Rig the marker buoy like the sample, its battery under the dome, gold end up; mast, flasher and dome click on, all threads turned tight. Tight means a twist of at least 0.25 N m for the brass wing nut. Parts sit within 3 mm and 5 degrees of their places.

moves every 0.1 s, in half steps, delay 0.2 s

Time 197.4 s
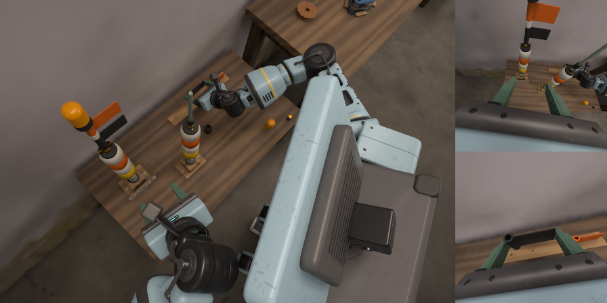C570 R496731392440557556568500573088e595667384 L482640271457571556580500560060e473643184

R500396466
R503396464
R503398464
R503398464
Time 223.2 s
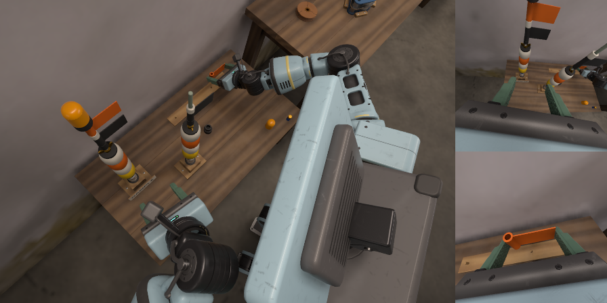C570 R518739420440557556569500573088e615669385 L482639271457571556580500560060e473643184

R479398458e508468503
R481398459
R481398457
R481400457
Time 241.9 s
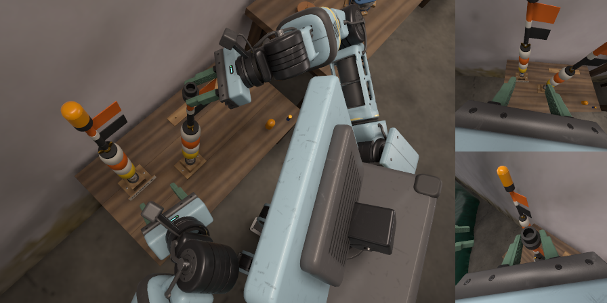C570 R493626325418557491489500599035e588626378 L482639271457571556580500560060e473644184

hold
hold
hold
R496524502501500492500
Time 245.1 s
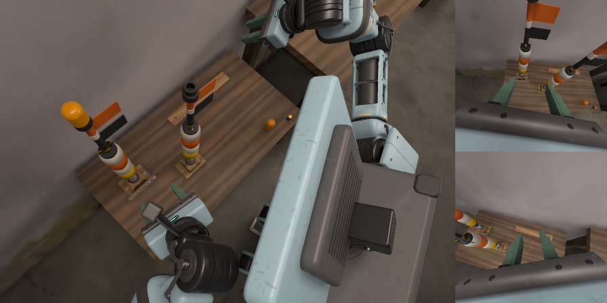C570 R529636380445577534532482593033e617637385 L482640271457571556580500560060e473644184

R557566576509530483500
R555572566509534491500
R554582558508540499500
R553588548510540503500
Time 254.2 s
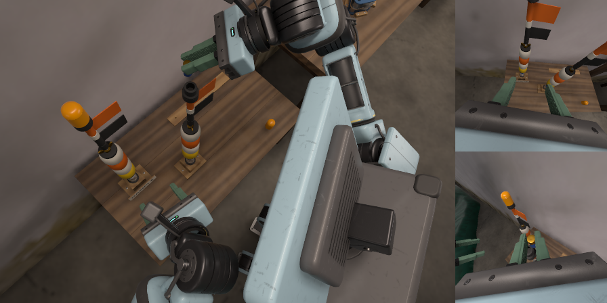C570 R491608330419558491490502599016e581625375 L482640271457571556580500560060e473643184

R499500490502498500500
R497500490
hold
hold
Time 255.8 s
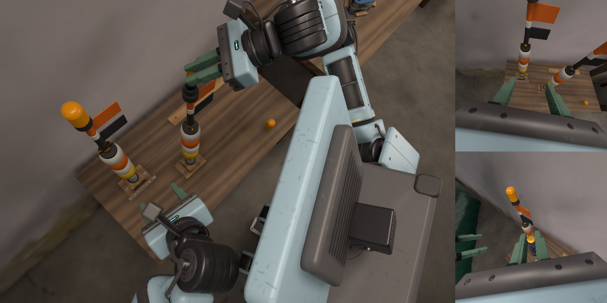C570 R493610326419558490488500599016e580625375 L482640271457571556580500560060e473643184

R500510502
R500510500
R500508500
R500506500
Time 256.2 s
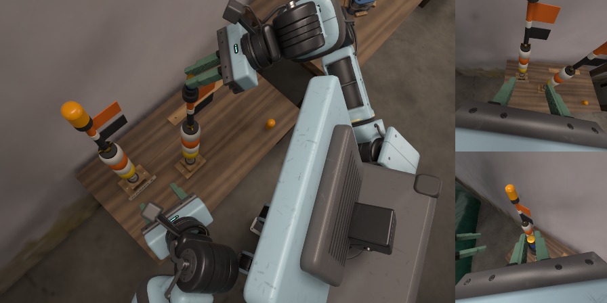C570 R493612326419558490488500599016e581626375 L482640271457571556580500560060e473643184

hold
hold
hold
R500510500498500502500
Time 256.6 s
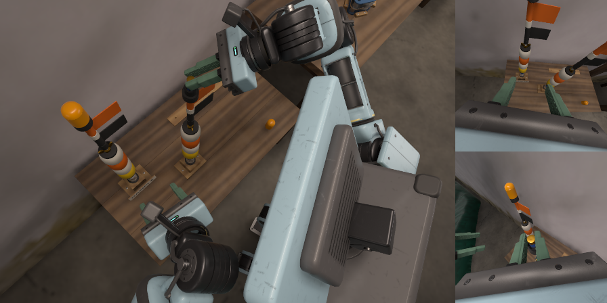C570 R493613326419558490488500599016e581627376 L482640271457571556580500560060e473643184

R502518500498500502515
R502516502
R500504500
hold
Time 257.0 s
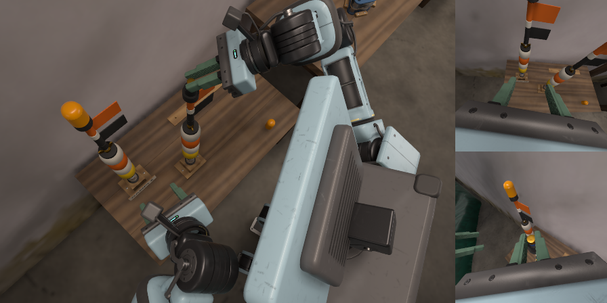C570 R493616326418557490488501599023e582628376 L482640271457571556580500560060e473643184

hold
hold
R526494504
R551494512500502500521
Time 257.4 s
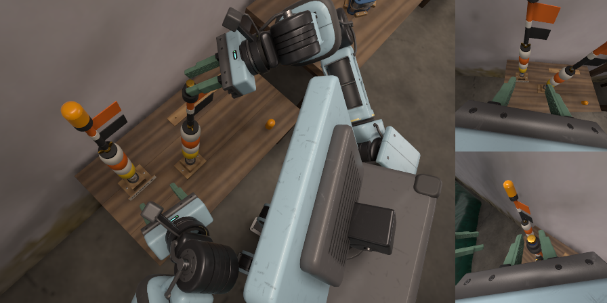C570 R493616326418557490488501599031e582629377 L482640271457571556580500560060e473643184

R566512533500508500500e566512527
R569540551500516500500
R562562563500520500500
R551574566500520500500
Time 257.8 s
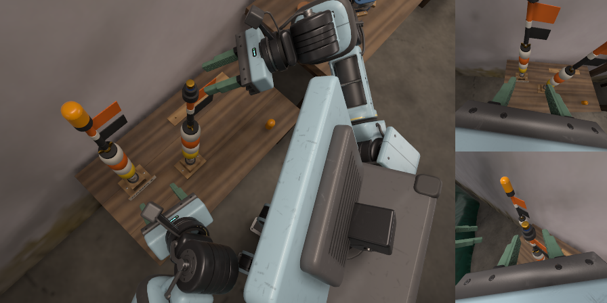C570 R504617330418556493492501600051e589629380 L482640271457571556580500560060e473643184

R543580565500518498500
R536584563500518498500
R528590562500516500500
R520594560500516500500
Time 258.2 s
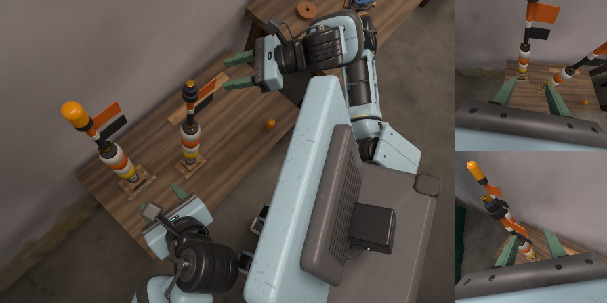C570 R515633344418557505507501600052e607639385 L482640271457571556580500560060e473643184

R514594555500514500500
R508596551500512498500
R502598550500512498500
R497598548500512500500
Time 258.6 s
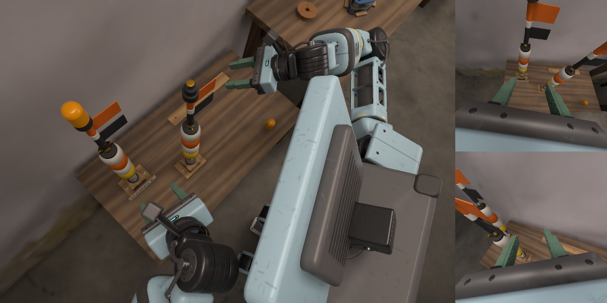C570 R519651355419556514517501599052e623649386 L482640271457571556580500560060e473643184

R493600546500510500500
R491600543500508500500
R491600541500508500500
R497602538500510500500
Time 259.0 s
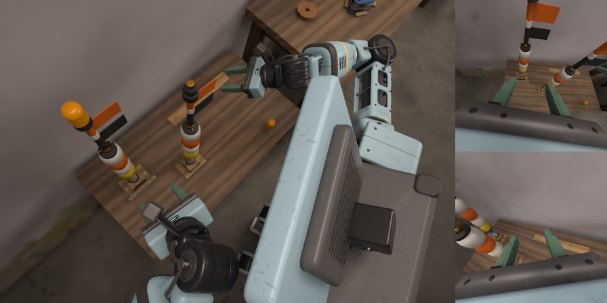C570 R518672366420557520525500597052e631655385 L482640271457571556580500560060e473643184

R508604535500510500500
R520604529500512500500
R534600525500512500500
R545596517500512500500
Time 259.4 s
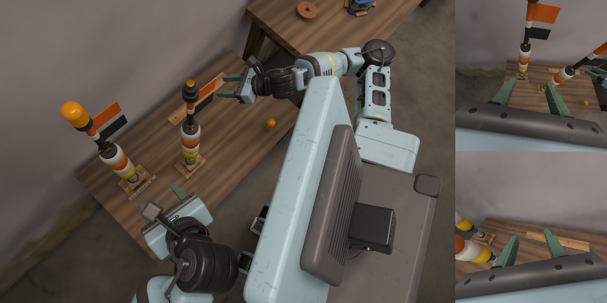C570 R518697375422557527533500595052e633659384 L482640271457571556580500560060e473643184

R557590512500518500500
R566586509500524500500
R576580503500526500500
R580574500500526500500
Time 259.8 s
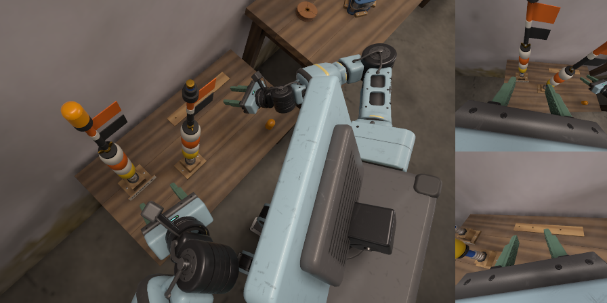C570 R529718378426557535543500590052e638661382 L482640271457571556580500560060e473643184

R584568496500524502500
R589564494500524500500
R593560491500524500500
R595556487500524500500
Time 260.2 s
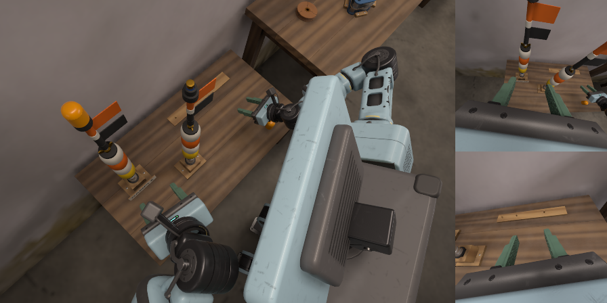C570 R547733378434557548559500581052e642662381 L482640271457571556580500560060e473643184

R597552485500524500500
R595548483500522500500
R585540484500520500500
R569532487500516500500e494512502
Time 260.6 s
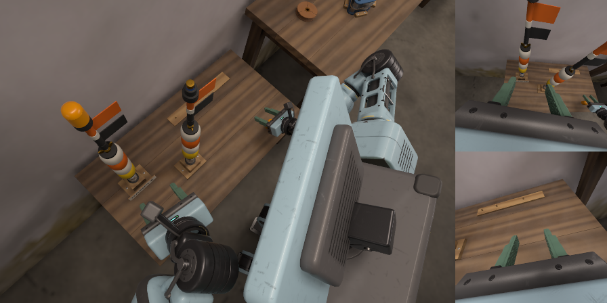C570 R567745375443557559572500569052e644664380 L482640271457571556580500560060e473643184

R543520493500510500500e494510500
R522510498e498504500
R516508495500504498500e500502502
R510504497
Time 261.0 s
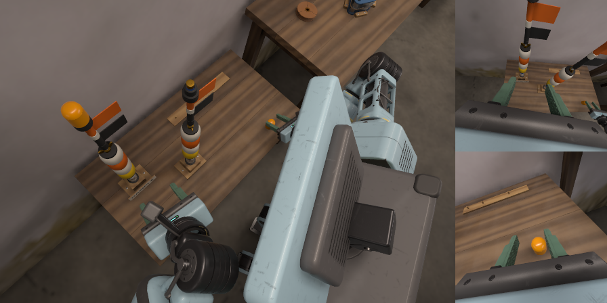C570 R580751373449557565579500562052e644666379 L482640271457571556580500560060e473643184

R508504499500502500500
R510504499
hold
hold
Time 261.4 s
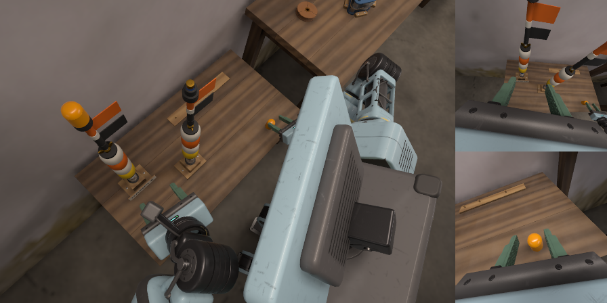C570 R582752372450557565579500561052e644667379 L482640271457571556580500560060e473643184

hold
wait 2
R495512508500502498500
R491526513498502498500
R489538511
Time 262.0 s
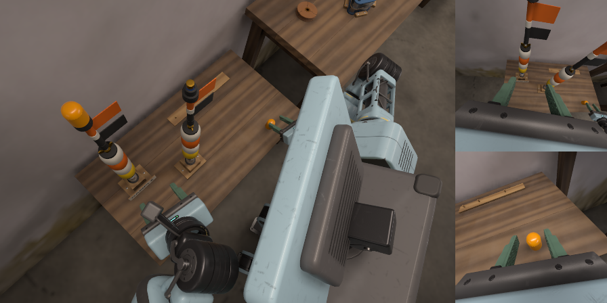C570 R583752372450557566580500560052e644667379 L482640271457571556580500560060e473643184

R491542507
R496544506
R498542504
R498534502
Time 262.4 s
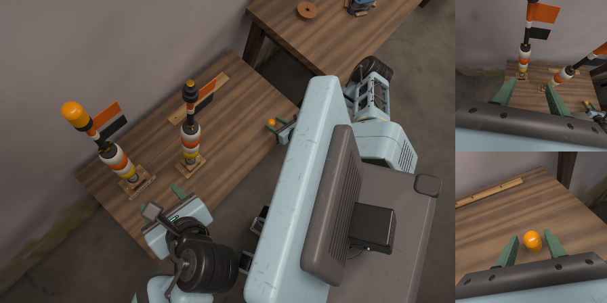C570 R581760375451558565580500560052e641672380 L482640271457571556580500560060e473643184

R498524502
R498514502
hold
hold
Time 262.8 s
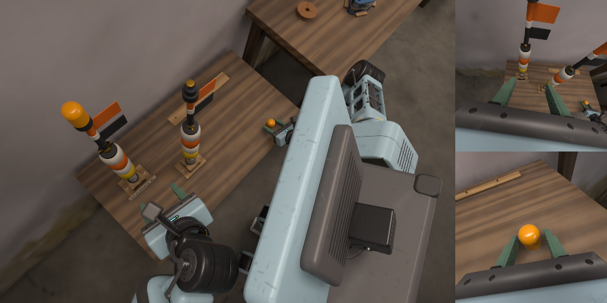C570 R580767375451558566580500560052e638677380 L482640271457571556580500560060e473643184

hold
R500500498500500500460
R500500498500500500460
R500500500500500500460
R500500500500500500462
hold
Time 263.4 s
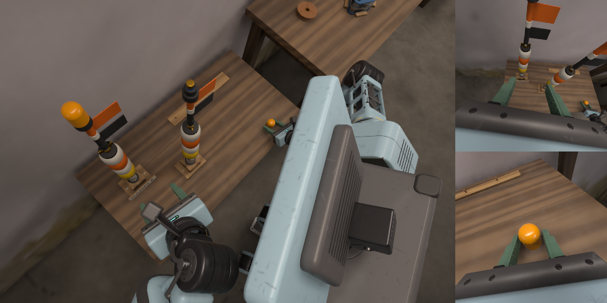C570 R580767375451558565580500560038e637677379 L482640271457571556580500560060e473643184

R500500500
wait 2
R498472502
R490448505500498502500
R457442515500490500500
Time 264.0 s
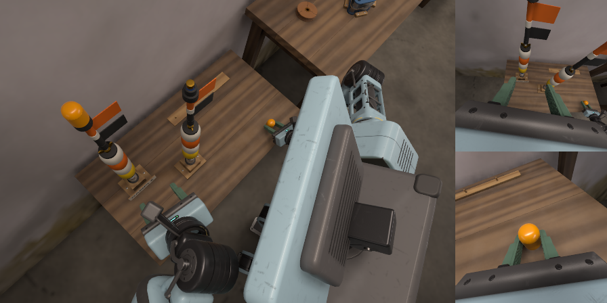C570 R580767375451558565580500560034e637677380 L482640271457571556580500560060e473643184

R422450523502482500500
R404454525502478500500
R400452525500478500500
R402444523500478500500
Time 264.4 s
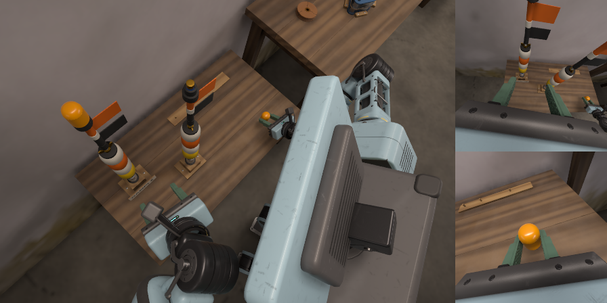C570 R569755379446557561575500567034e640670380 L482640271457571556580500560060e473643184

R404438519500478500500
R409432514500480500500
R415426510500480502500
R421420506500480502500
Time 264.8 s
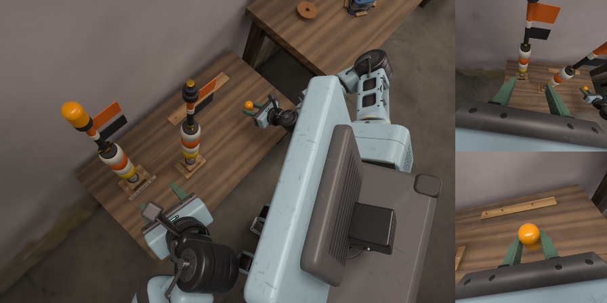C570 R548743383437558552563500578034e639666381 L482640271457571556580500560060e473643184

R427414505500482500500
R432410499500484500500
R438406496502486500500e479480509
R444404494502490500500e475480508
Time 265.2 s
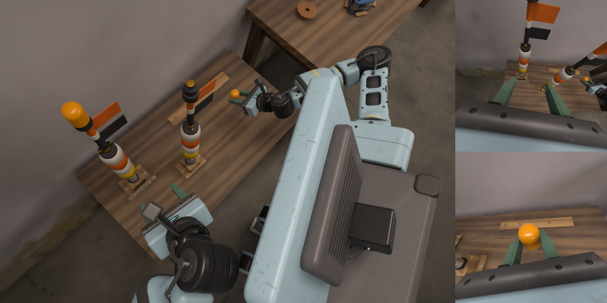C570 R531725385430557542552500585034e637663382 L482640271457571556580501560060e473643184

R446394494500492500500e477482508
R455394489500492498500
R461396487500492500500
R465394483500494500500
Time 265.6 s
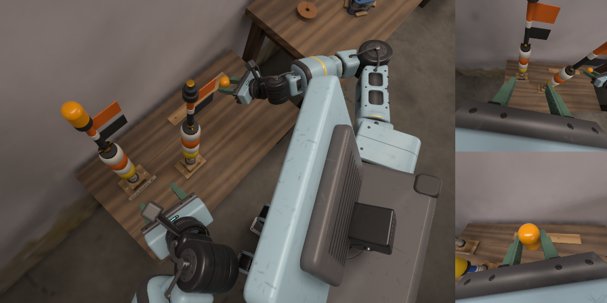C570 R519704383427557537546500589034e633660384 L482640271457571556580500560060e473643184

R467394484500494500500
R471394480500494500500
R475394478500494500500
R476392476500496500500
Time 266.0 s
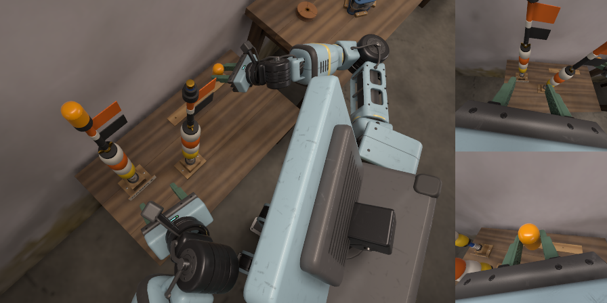C570 R512681380425557533541500591034e627656385 L482640271457571556580500560060e473643184

R476392474500496500500e450466504
R476394470500494500500e450460500 Le498498498
R476396468502492500500
R474398464502492500500
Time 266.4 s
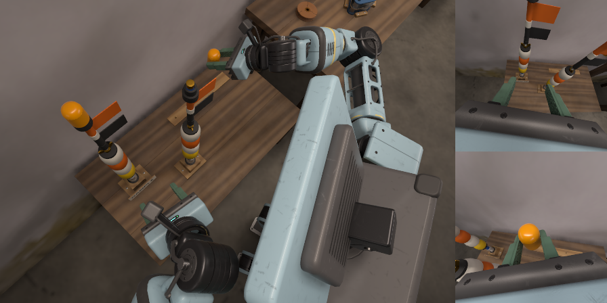C570 R508661375424557531538500593034e617651386 L482639271457571556580501560060e473643184

R473400458500492500500
R473402450500488500500
R474404442500486500500e443448482
R473410434500480502500e447448478
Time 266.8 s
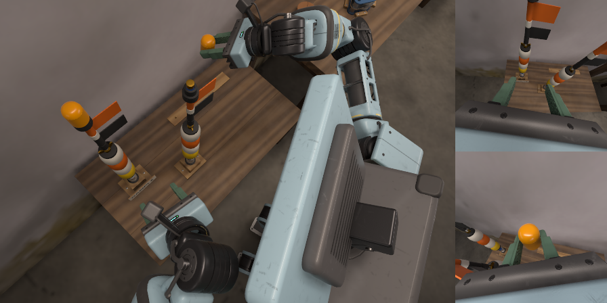C570 R502636365422558525531500595034e605642386 L482640271457571556580501560060e473643184

R471418424500476502500
R470428414500472500500
R471442406500468500500
R475458402500468500500
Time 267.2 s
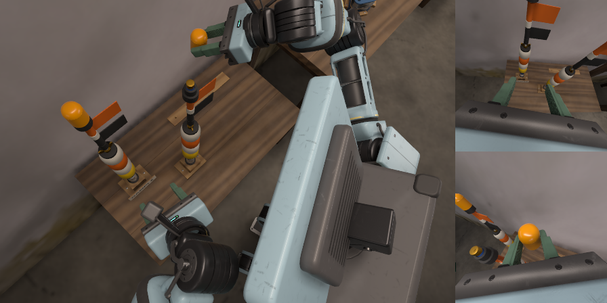C570 R496617350419557513516500599034e592631381 L482639271457571556580501560060e473643184

R481474406500470500500e460476475
R487488431500478502500
R493496459500486502500
R496500478500492500500
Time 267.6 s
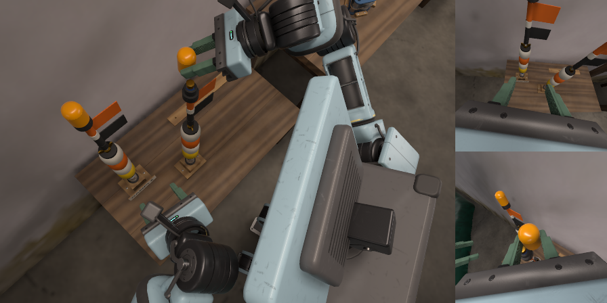C570 R491609330418558495493500600034e581625375 L482640271457571556580500560060e473643184

R497502488
R498502494498498500500
hold
R500500500500500500500
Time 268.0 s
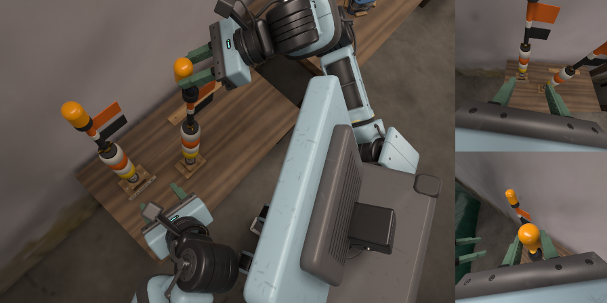C570 R490609326419557491488500599034e579624373 L482640271457571556580500560060e473643184

hold
R500500500
hold
hold
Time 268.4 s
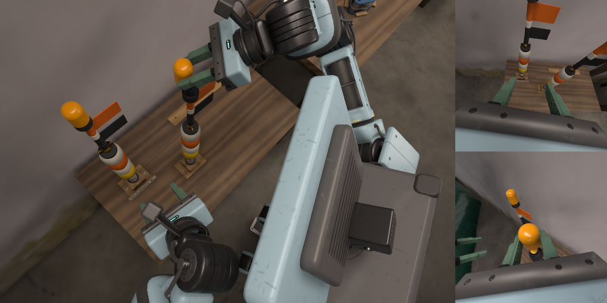C570 R490609326419557490488500599034e578624374 L482640271457571556580500560060e473643184

R512506501
R520512499
R518518499500500498500
R510522501
R502522500
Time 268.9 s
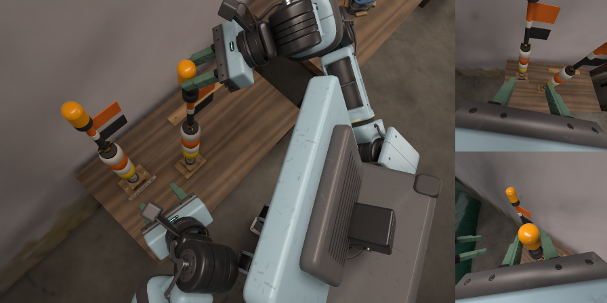C570 R492611326418557490488500599034e580625375 L482640271457571556580500560060e473643184

R500520500
R500512500
hold
hold
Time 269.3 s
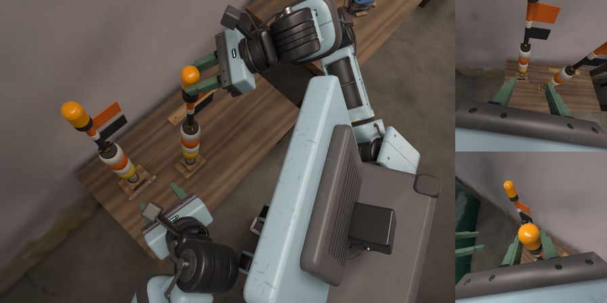C570 R493615326419558490488500599034e581627376 L482640271457571556580500560060e473643184

R500502498
R500502498498500502500
R500506500
R500508500
R500510500
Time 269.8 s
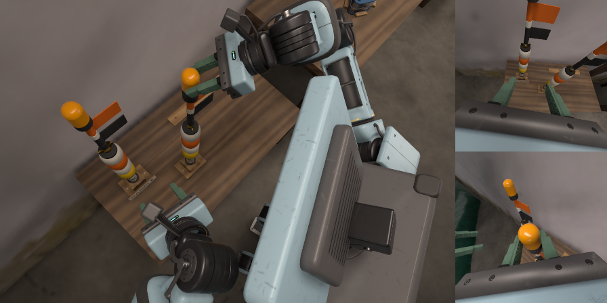C570 R493616325419558490488500599034e581628376 L482640271457571556580500560060e473643184

R500510500
hold
hold
hold
